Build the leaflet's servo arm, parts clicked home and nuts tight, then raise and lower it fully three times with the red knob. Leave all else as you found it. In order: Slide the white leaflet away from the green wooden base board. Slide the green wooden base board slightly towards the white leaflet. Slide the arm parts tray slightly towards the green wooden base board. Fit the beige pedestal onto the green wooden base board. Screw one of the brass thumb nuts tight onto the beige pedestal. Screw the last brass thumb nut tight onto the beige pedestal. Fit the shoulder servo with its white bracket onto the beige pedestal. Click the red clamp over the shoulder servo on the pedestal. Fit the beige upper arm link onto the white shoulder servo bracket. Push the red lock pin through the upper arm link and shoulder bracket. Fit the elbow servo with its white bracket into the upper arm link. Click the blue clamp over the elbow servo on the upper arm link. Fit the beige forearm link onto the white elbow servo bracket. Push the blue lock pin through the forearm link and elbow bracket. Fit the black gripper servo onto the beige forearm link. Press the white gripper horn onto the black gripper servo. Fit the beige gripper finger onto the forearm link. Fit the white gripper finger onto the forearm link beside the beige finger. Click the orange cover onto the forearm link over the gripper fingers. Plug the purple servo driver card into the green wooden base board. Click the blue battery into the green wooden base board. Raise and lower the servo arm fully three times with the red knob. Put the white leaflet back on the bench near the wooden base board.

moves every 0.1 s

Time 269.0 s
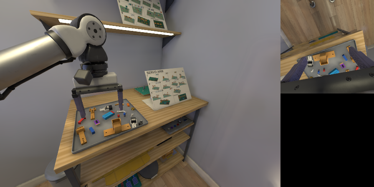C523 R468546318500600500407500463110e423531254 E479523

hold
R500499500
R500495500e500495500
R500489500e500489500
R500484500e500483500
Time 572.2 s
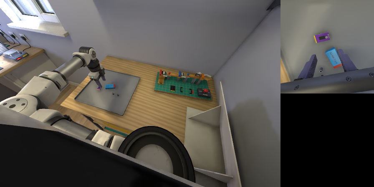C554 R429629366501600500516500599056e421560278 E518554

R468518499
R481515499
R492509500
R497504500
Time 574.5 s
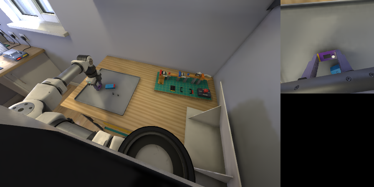C554 R423638366501600500515500599045e420566277 E518554

R518474499
R534472499
R551477499500501499500e503487503
R562485499e504492508
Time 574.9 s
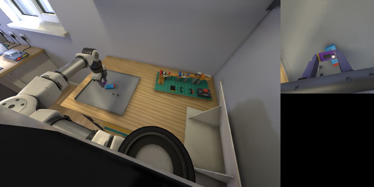C554 R438628365501600500516500599045e421560277 E518554

R566491499
R567494499500501500500
R568496499
R568497498500502500500
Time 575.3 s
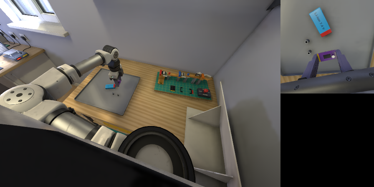C554 R466625365500600500517500599045e424557284 E518554

R568498498
R568498498
R568497498500501499500
R568497499e524499536
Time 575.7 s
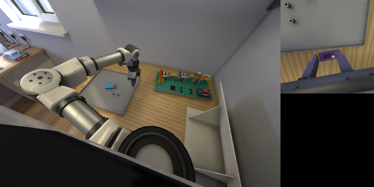C554 R493624364500600500519500598045e432554297 E518554

R567497499500502499500e528500538
R568497498e532500539
R568497498500501500500
R568498498500501500500
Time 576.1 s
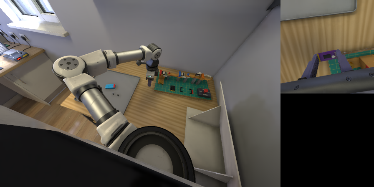C554 R521623363500600500520500598045e444553312 E518554

R568498498
R567501498500501499500
R566506498
R561511498500501500500
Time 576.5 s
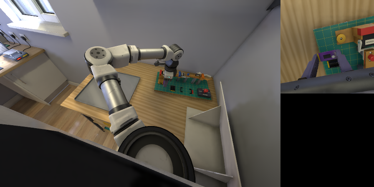C554 R548625362500600499522501598045e463553326 E518554

R553515499500502500500
R539517499
R523518499
R510514500
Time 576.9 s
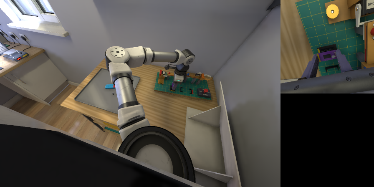C554 R562632362500600499523501597045e478557334 E518554

R503507500
hold
hold
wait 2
R500501500501500500500
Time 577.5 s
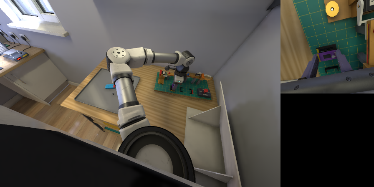C554 R562632362500600499523501597045e478558334 E518554

R499502501
R499503501
R500503500
R500504500
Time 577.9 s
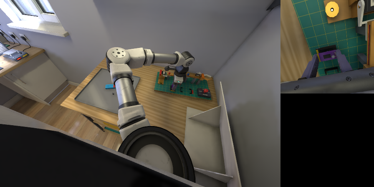C554 R562633362500600500523500597045e478558334 E518554

R500505500
R500506500
R500506500
R500507500
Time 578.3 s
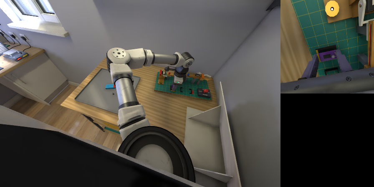C554 R562634362501600501523499597045e478558334 E518554

hold
hold
R500509500
R500511500
R500513500
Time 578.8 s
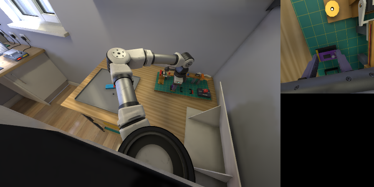C554 R562634363501600501523499597045e478559335 E518554

R500514500e501510502
R500515500
R500513501
R500511501
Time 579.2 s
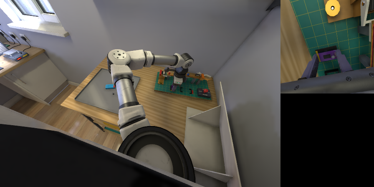C554 R562636363500600500523500597045e479560335 E518554

R500510501
R500506501
R500502501
R500499501
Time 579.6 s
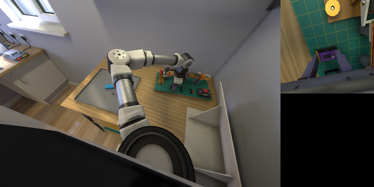C554 R562635362500600499523501597045e478560334 E518554

R500498501
R500497501
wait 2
R500497501501500500510
R500497501501500500509
hold
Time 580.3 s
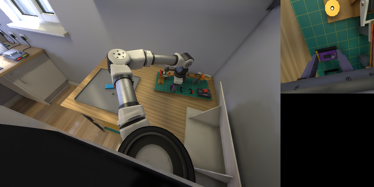C554 R562635362500600500523500597054e478560334 E518554

hold
hold
hold
R500497499
R500491499
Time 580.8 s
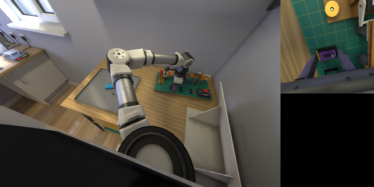C554 R562634362500600500523500597054e478559334 E518554

R495483500500503500500
R486477501500509500500
R471476502500519500500
R453481502499532501500
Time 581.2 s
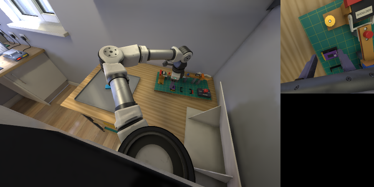C554 R554625363500600500541499591054e473555331 E518554

R440489503499540501500
R436495504500543500500
R436499504500543500500
R436501503500544501500e456512469
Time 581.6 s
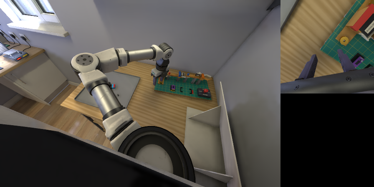C554 R528623364501600500585499552054e453556320 E518554

R436503503499544501500
R436503503499544501500
R436503504500543500500
R436503503500543500500
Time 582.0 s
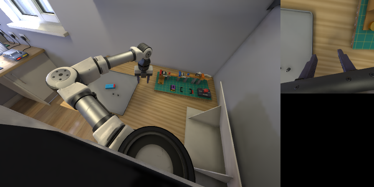C554 R502624365501600500600499494054e437560307 E518554

R436504503500544500500
R437503503500544501500
R437503503500544501500
R437503503500544501500
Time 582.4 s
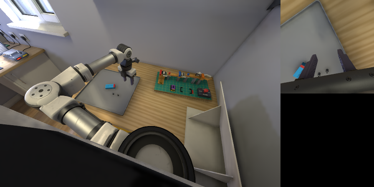C554 R477625367501600500578500437054e428564293 E518554

R436505503499544500500
R436507503499543500500
R441510503500540500500
R449513503500535501500
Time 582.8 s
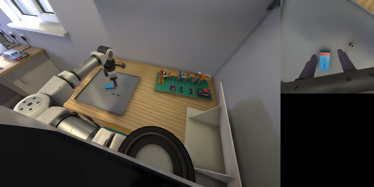C554 R452628368501600500531499405054e423567284 E518554

R462515502500527501500
R475515501500518500500
R487512501501510500500
hold
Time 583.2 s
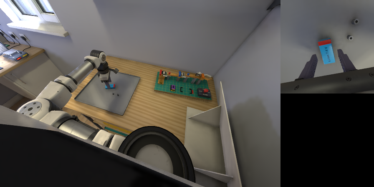C554 R443634368501600500508500400054e422571281 E518554

R499501500500501501500
hold
R500500500
R500503500500500500492
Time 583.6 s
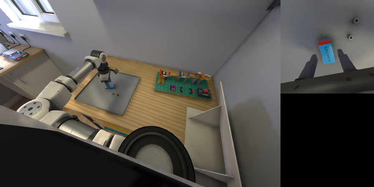C554 R443634368500600500508500400054e422571281 E518554

R500509500
R500514500
R500516501
R500512501
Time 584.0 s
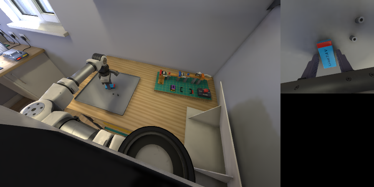C554 R443639369500600500508500400046e422573282 E518554

R500506500
hold
hold
R500500500
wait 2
R500500500500500500460
R500500500500500500460
R500500500500500500460
